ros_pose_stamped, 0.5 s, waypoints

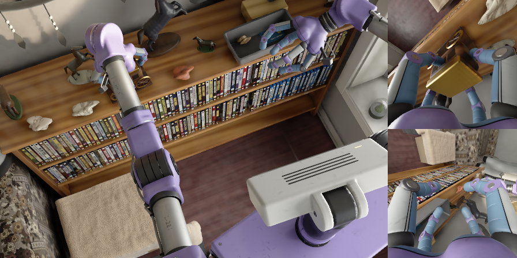R 521 -372 1005, 25 75 -61, 78 21 58, 80, tips 0 -50 179, 49 0 179, 0 49 179, -50 0 179. L 792 40 952, 16 -12 -98, 11 99 -10, 110, tips 0 66 178, 40 0 174, 0 -64 179, -43 1 174. Camera -8 250 2257, 35 -20 -92, -57 -82 -4
right_pose: {position: {x: 0.5210, y: -0.3720, z: 1.0045}, orientation: {x: -0.455, y: -0.773, z: -0.432, w: 0.094}}
right_gripper: {position: 0.0799}
right_thumb: {thumb_x: 0.0000, thumb_y: -0.0501, thumb_z: 0.1792}
right_index: {index_x: 0.0494, index_y: 0.0002, index_z: 0.1788}
right_middle: {middle_x: 0.0003, middle_y: 0.0494, middle_z: 0.1786}
right_ring: {ring_x: -0.0500, ring_y: -0.0001, ring_z: 0.1790}
left_pose: {position: {x: 0.7922, y: 0.0400, z: 0.9517}, orientation: {x: 0.048, y: 0.994, z: -0.055, w: 0.084}}
left_gripper: {position: 0.1104}
left_thumb: {thumb_x: 0.0000, thumb_y: 0.0661, thumb_z: 0.1782}
left_index: {index_x: 0.0400, index_y: 0.0001, index_z: 0.1738}
left_middle: {middle_x: -0.0005, middle_y: -0.0640, middle_z: 0.1786}
left_ring: {ring_x: -0.0425, ring_y: 0.0005, ring_z: 0.1744}

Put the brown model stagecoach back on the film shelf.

right_pose: {position: {x: 0.5208, y: -0.3720, z: 1.0045}, orientation: {x: -0.455, y: -0.773, z: -0.432, w: 0.094}}
right_gripper: {position: 0.0800}
right_thumb: {thumb_x: 0.0000, thumb_y: -0.0502, thumb_z: 0.1791}
right_index: {index_x: 0.0496, index_y: 0.0002, index_z: 0.1787}
right_middle: {middle_x: 0.0003, middle_y: 0.0496, middle_z: 0.1785}
right_ring: {ring_x: -0.0501, ring_y: -0.0001, ring_z: 0.1789}
left_pose: {position: {x: 0.7923, y: 0.0399, z: 0.9497}, orientation: {x: 0.048, y: 0.994, z: -0.055, w: 0.085}}
left_gripper: {position: 0.1145}
left_thumb: {thumb_x: 0.0000, thumb_y: 0.0695, thumb_z: 0.1784}
left_index: {index_x: 0.0430, index_y: 0.0001, index_z: 0.1748}
left_middle: {middle_x: -0.0006, middle_y: -0.0674, middle_z: 0.1787}
left_ring: {ring_x: -0.0453, ring_y: 0.0005, ring_z: 0.1751}
